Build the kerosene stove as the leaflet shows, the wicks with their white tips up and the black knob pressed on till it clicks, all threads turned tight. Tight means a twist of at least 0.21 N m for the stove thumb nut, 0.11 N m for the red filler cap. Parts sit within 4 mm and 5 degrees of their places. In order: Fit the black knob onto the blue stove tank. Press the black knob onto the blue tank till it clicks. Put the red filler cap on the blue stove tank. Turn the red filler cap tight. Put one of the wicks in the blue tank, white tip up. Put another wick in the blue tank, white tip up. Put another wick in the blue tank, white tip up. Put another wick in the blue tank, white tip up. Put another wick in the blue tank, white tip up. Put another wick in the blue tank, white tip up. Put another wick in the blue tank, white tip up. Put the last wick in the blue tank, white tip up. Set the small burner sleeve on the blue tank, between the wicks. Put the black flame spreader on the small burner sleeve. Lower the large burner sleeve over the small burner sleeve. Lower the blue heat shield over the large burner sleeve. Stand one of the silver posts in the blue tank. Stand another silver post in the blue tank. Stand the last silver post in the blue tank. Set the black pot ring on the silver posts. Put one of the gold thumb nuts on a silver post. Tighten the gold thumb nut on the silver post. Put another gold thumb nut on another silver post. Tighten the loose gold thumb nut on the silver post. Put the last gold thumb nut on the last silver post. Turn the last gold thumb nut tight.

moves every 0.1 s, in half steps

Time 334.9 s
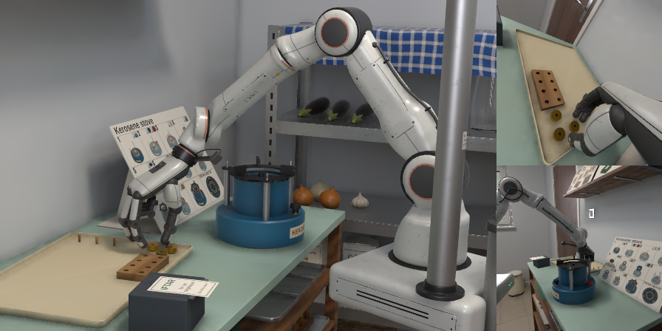C512 R450644706500600500408500461035t521539677i534595678m509595678r486557594l469556584e553520682

R504512500
hold
hold
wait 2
R502500499
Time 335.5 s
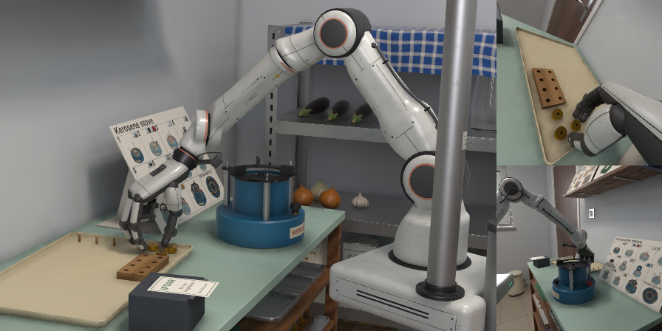C512 R450645706500600500408500462035t521539677i534595678m509595678r486557594l469556584e552520682

R502502499
R503504501
hold
R502498499t500499500
R502498499
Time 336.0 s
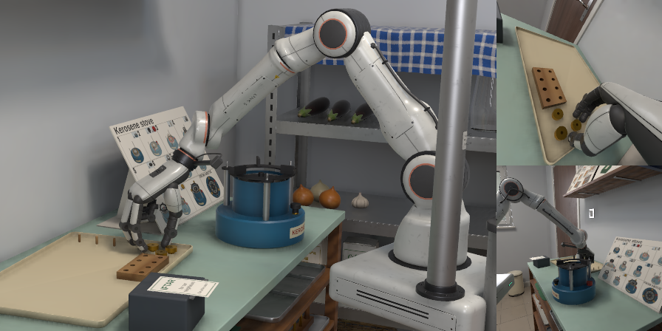C512 R450646706500600500408500462035t521539676i534595678m509595678r486557594l469556584e552520683

hold
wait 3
R503498501t500502500i500498500m500497500
Rt500508500i500493500m500492500
Rt500510500i500490500m500489500
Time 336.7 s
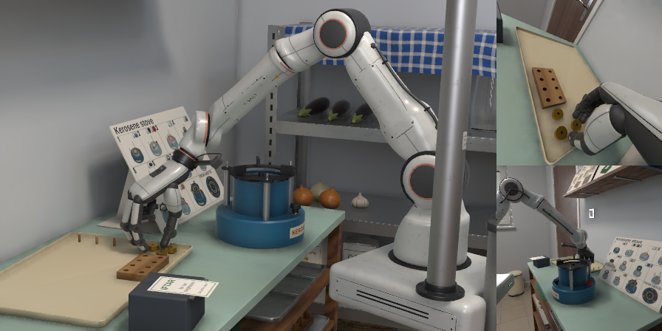C512 R450646706500600500408500462026t521543677i534591678m509590678r486557594l469556584e552520683

Rt500501500i500501500m499500500
Rt500504499i499500500m500499499r500500498l501500499
Rt501508497i499498499m500497498r500500496l501500496
Rt501511497i499494499m500494498r500500496
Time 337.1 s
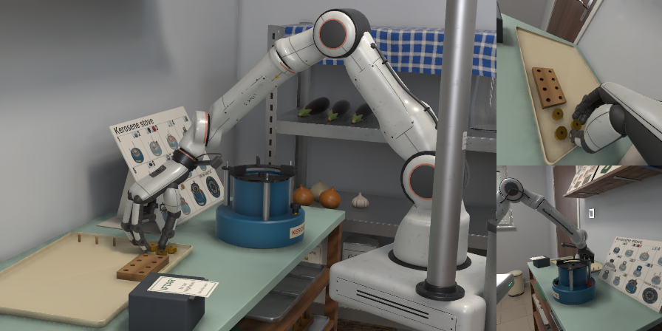C512 R450646706500600500408500462020t522547676i533589678m509588677r486557591l470556582e552520683

Rr500500496l501501496
Rr500500496l501501496
Rr500500496
Rr500501496l500501497
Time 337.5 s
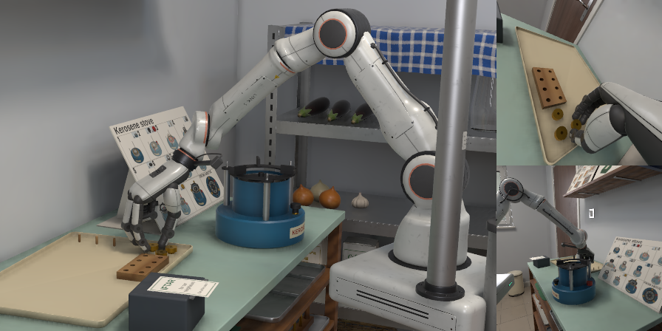C512 R450646706500600500408500462020t522547676i533588678m509588677r486557586l470557577e552520683

R503494501r500501496l500501497
R503480501
R507462501r499501497l500501497
R521442503
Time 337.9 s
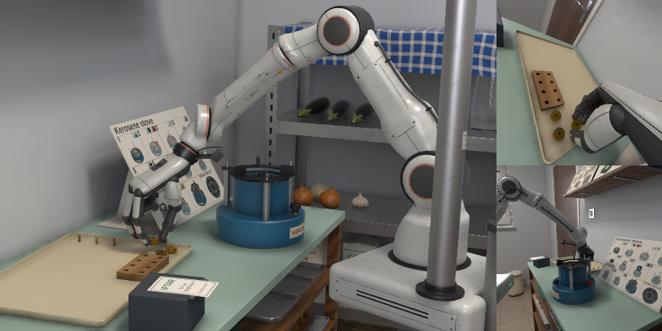C512 R451640706500600500408500462020t522547676i533588678m509588677r486558582l470559574e554519682

R539432507498502501500r499502498l500501498
R560430513
R577436515499502498500
R585438518499504498500t500508498r500502499
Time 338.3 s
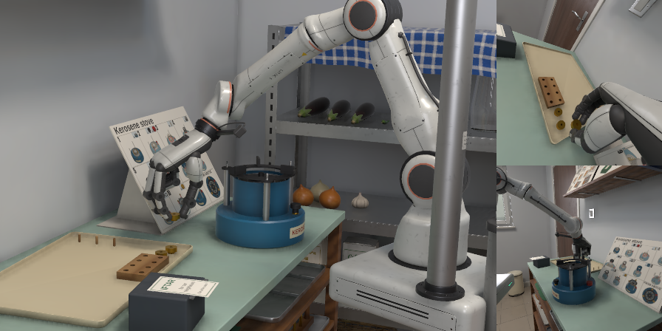C512 R464626709499600500407499464020t522547676i533588678m509588677r486559580l469559573e567511677

R587440517
R587444517498502496500
R589444516498502496500
R589444516500502496500
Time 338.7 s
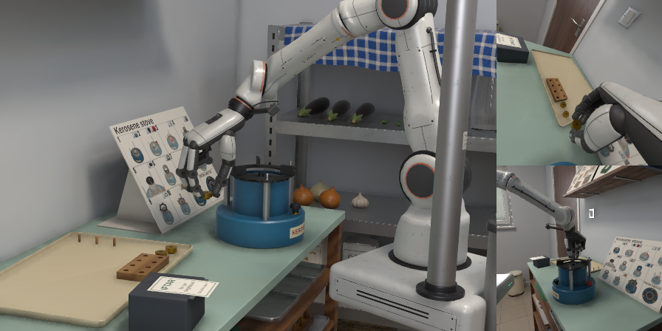C512 R483613713498600500406498466020t522547676i533588678m509588677r486561580l469559572e582504670

R587444517500504496500
R587444517
R587444517498502496500
R584446516498502496500
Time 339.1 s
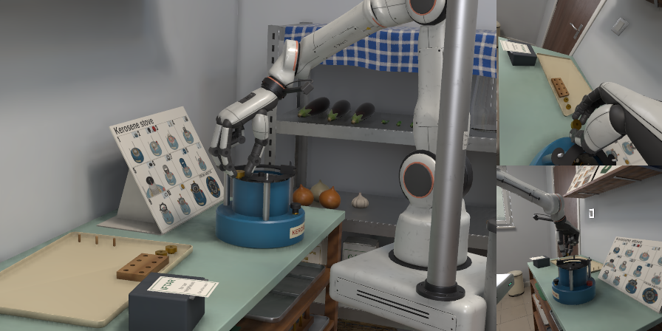C512 R502601717498600500405498468020t522547676i533588678m509588677r486561580l469559572e595502660

R580450516
R570464514500502496500
R555480511
R535498507
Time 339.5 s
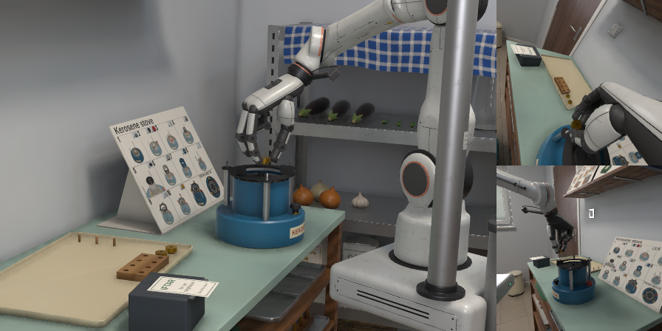C512 R515595720498600500405499470020t522547676i533588678m509588677r486561580l469559572e602502652

R515512504
R505510502
hold
R502498499499500498500
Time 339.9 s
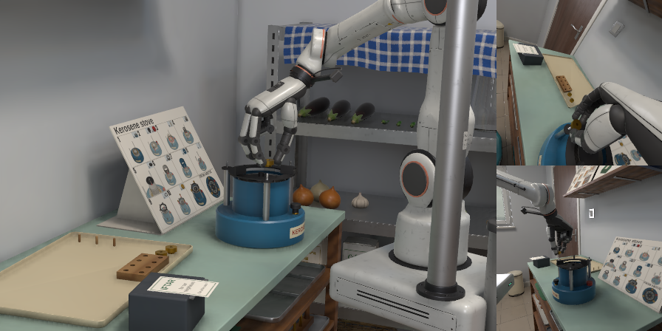C512 R517596720500600500405500470020t522547676i533588678m509588677r486561580l469559572e602501653

R500500500
hold
R502502499
R500514500502500499500
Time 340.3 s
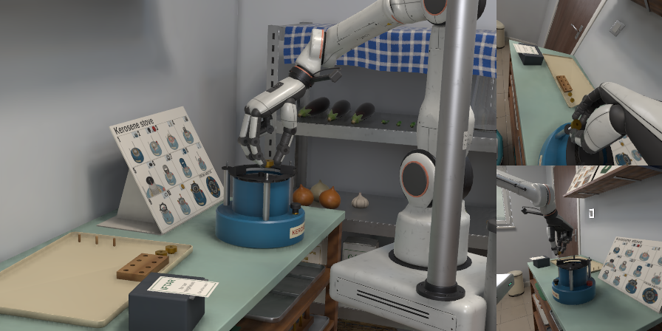C512 R517597720500600500405500470020t522547676i533588678m509588677r486561580l469559572e601501653

R497522499504500498500
R499514498
hold
hold
